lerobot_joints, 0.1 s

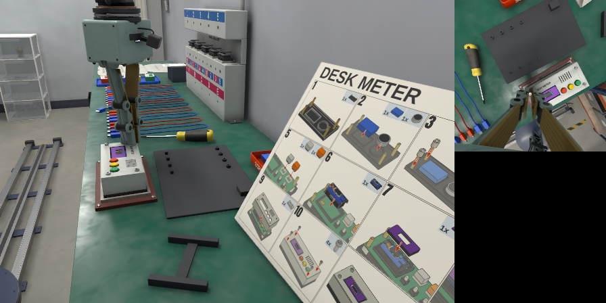R joints -27 38 113 -1 29 15, 659 317 78, 1 0 -100, 22 -98 0, 7. Torso joints 146. Base. Camera 1214 -178 346, -48 79 -40, 85 52 1
{"j1.pos": -26.9, "j2.pos": 38.2, "j3.pos": 113.0, "j4.pos": -0.5, "j5.pos": 28.6, "j6.pos": 14.7, "grip.pos": 4, "t1.pos": 146.2, "forward.pos": 0.0, "left.pos": 0.0, "turn_left.pos": 0.0}

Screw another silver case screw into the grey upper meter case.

{"j1.pos": -26.8, "j2.pos": 38.2, "j3.pos": 112.9, "j4.pos": -0.1, "j5.pos": 28.9, "j6.pos": 34.2, "grip.pos": 0, "t1.pos": 146.2, "forward.pos": 0.0, "left.pos": 0.0, "turn_left.pos": 0.0}
